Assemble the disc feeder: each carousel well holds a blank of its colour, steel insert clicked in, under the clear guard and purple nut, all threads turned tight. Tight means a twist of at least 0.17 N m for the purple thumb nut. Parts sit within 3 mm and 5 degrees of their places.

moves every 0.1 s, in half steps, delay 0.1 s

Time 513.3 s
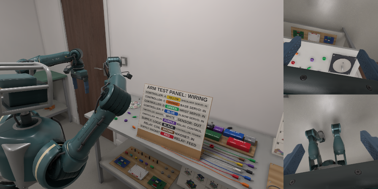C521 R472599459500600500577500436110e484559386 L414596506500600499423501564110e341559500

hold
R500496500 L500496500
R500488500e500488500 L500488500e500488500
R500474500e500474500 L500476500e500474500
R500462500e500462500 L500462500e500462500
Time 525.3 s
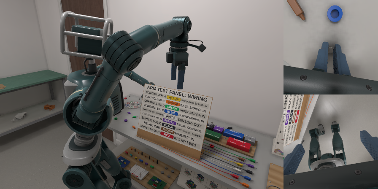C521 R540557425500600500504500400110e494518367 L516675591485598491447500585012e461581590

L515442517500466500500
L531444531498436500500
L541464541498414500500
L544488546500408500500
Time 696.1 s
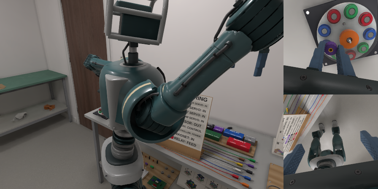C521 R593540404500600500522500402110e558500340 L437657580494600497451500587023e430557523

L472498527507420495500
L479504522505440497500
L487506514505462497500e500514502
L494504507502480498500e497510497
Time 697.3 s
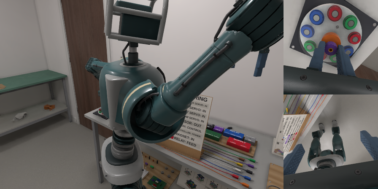C521 R593540404500600500522500402110e558500340 L431659587500600500408500538023e431562525

L500506500
L500506500
L500508500
L500510500
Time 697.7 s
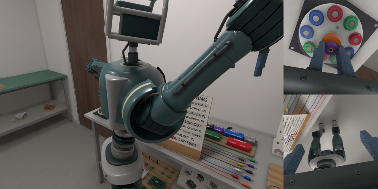C521 R593540404500600500522500402110e558500340 L431661586500600500408500538023e431563525

L500508500
hold
hold
L500506500500550500500
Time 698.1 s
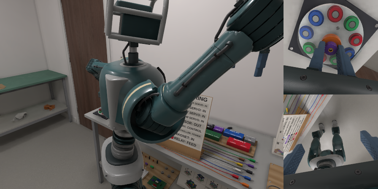C521 R594540404500600501522501402110e558500340 L431661587500600500408500538023e432563526

L500506500500600500500e492518488
L500506500500620500500
L500506500500622500500
L500506500500626500500
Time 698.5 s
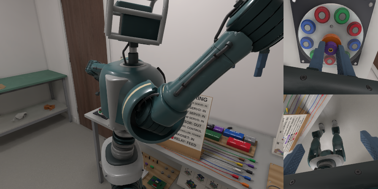C521 R593540404500600501522501402110e558500340 L431662587500600500442500581023e430566524

L500506500500624500500e495518493
L500506500500622500500
L500506500500624498500
L500506500502626498500
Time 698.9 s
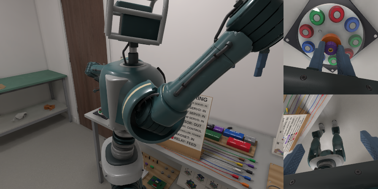C521 R593540404500600501522501402110e558500340 L431662587500600500527500596023e430568523

L500506500502626500500e494514489
L500506498502624500500
L500506498500622498500
L498506498500622498500
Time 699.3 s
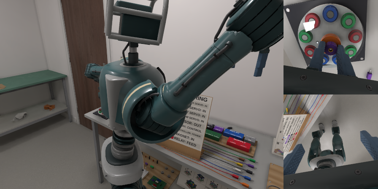C521 R593540404500600501522501402110e558500340 L431662587499600500592500539023e429570522

L498506498500622500500e497516495
L498506500500624500500
L498506500500622498500
L498506500500624500500
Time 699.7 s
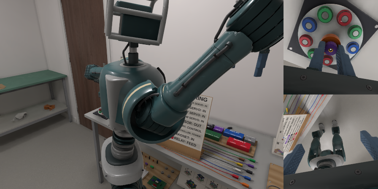C521 R594540404500600501522501402110e558501340 L431662587500600500588500453023e429571521

L498506500500624500500e498512491
L498506500500626500500
L498506500500622500500
L498506500500622500500
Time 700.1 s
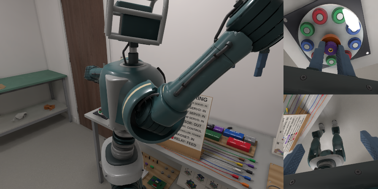C521 R594540404500600501522501402110e558500340 L431662587500600500518500402023e428573520

L498506500500622500500e499510496
L498506500500624500500
L498506500500624500500
L498506500500626500500
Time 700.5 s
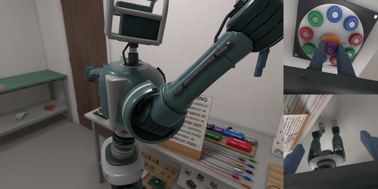C521 R594540404500600501522501402110e558501340 L431662587500600500436500423023e428574520

L498506502500616500500e501510496
L498506502500576500500
hold
L498506502500506500500
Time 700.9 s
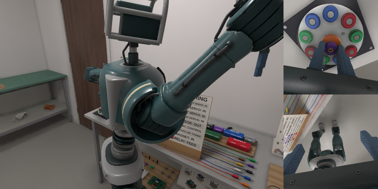C521 R594540404500600501522501402110e558500340 L431662586500600500401500489023e428574519

hold
hold
L498506502500500500510
L498506502500500500509
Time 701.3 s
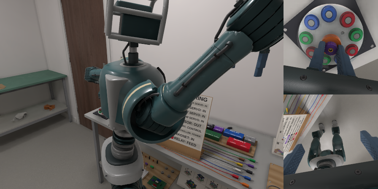C521 R594540404500600501522501402110e558500340 L431662586500600500400500491023e428574520

hold
hold
L500498498502492500500
L500500500500452500500
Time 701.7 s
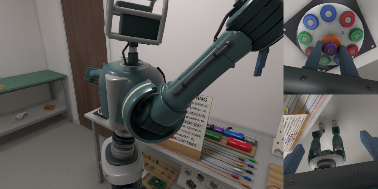C521 R593540404500600500522501402110e558500340 L431663587500600500400500491032e428575520

L500500500500410500500
L500500500500388500500e500498502
L500500498498384500500
L500500500498384500500
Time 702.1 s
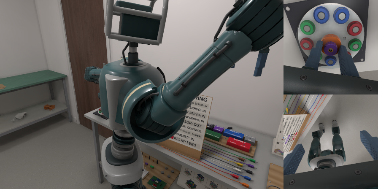C521 R593540404500600500522500402110e558500340 L431662587500600500419500441032e428574520

L500500500500384500500e500498502
L500500500500384500500
L500500500500384500500
L500500500500382500500e500500502
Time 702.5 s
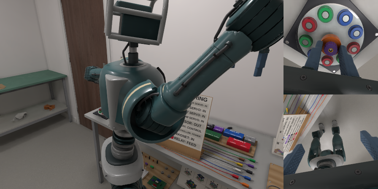C521 R593540404500600500522500402110e558500340 L431662587500600500490500400032e428573520

L502500500500382500500
L502500500500382500500
L500500500498384500500
L500500500498384500500e502496500
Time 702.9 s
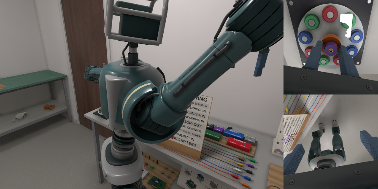C521 R593540404500600500522500402110e558500340 L431662587500600500569500428032e428572521

L498500500500384500500
L498500500500384500500
L500500500500384500500e501494504
L502500500500384500500
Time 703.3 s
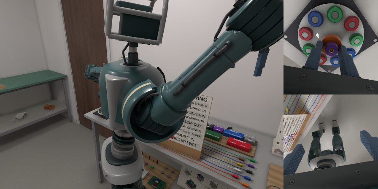C521 R593540404500600500522500402110e558500340 L431662586500600500600500504032e429571521

L500500500498384500500
L500500500498384500500e503494505
L500500500500382500500
L500502500500382500500
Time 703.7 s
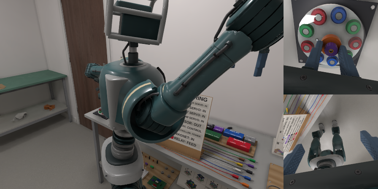C521 R593540404500600500522500402110e558500340 L431662587500600500563500578032e429569522

L500500500498384500500e505490507
L500500500498382500500
L500500500500384500500e502492502
L500496500500386500500
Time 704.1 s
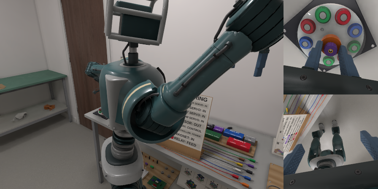C521 R593540404500600500522500402110e558501340 L431663587500600500482500598032e430567524

L500494500498392500500
L500496500498432500500
L500498500500474500500
hold
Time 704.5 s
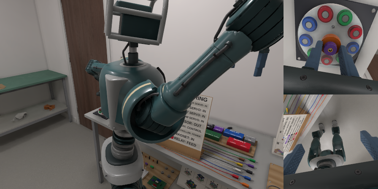C521 R593540404500600500522500402110e558500340 L431662587500600500422500563032e431565525

hold
L500500500
L500502500500500500468
hold
hold
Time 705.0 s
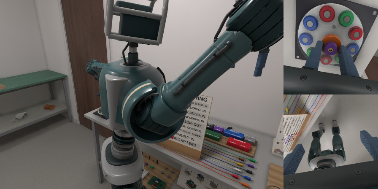C521 R593540404500600500522500402110e558500340 L431662586500600500421500561032e431564525

L500500500
L500500500500508500500
L500500500500548500500e495510493
L500500500500590500500
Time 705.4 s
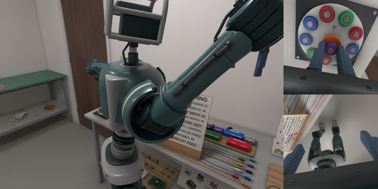C521 R593540404500600500522500402110e558500340 L431662586500600500422500563023e431564525

L500500500500612500500
L500500500502618500500e495512495
L500500500502616500500
L502500498502616500500
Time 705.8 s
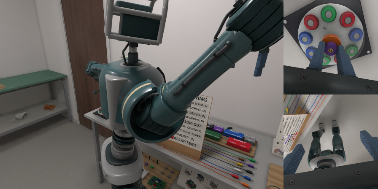C521 R593540404500600500522500402110e558500340 L431662587500600500485500599023e430567523

L500500498502618500500e494510490
L500500498502618498500
L500500498500618498500
L500500498500616498500e497508493
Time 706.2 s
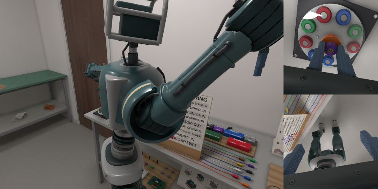C521 R593540404500600500522500402110e558500340 L431662587500600500565500576023e429569522

L500500498500616498500
L500500498500616498500e496512491
L500500498500614498500
L500500498500618498500
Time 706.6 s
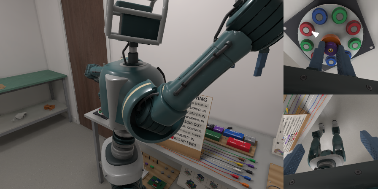C521 R593540404500600500522500402110e558500340 L431662587499600500600501502023e429571521

L498500498500616498500e497506493
L498500498500618498500
L498500498500618498500
L498500498500618500500e497506493
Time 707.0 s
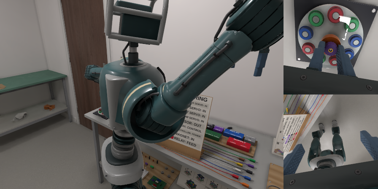C521 R593540404500600500522500402110e558500340 L431662587500600500568500426023e429572521

L498500498500618500500
L498500498500616500500
L498500500500616500500e499508496
L498500500500618500500
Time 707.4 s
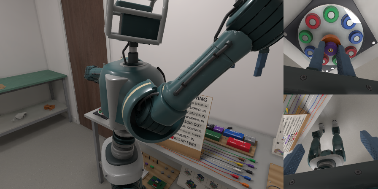C521 R593540404500600500522500402110e558500340 L431662587500600500489500401023e428573520

L498500500502616498500
L498500500502616498500
L498500500502616500500e497506495
L498500500500608500500
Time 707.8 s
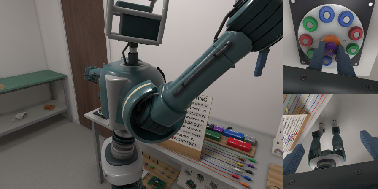C521 R594540404500600500522500402110e558500340 L431662586500600500418500443023e428573520

L500500500500570500500
hold
hold
hold
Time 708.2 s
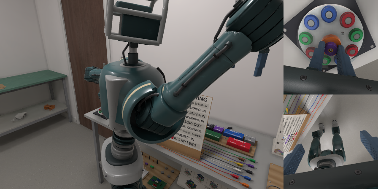C521 R593540404500600500522500402110e558501340 L431662586500600500400500491023e428574519

L500500500500500500510
L500500500500500500509
hold
hold
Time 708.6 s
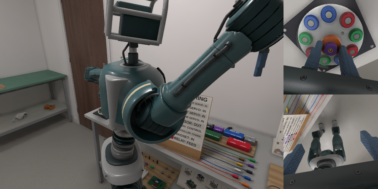C521 R593540404500600500522500402110e558501340 L431662586500600500400500491032e428574519

L500500500500474500500
L500500500500426500500
L500500500500390500500e500500500
L500500500500378500500
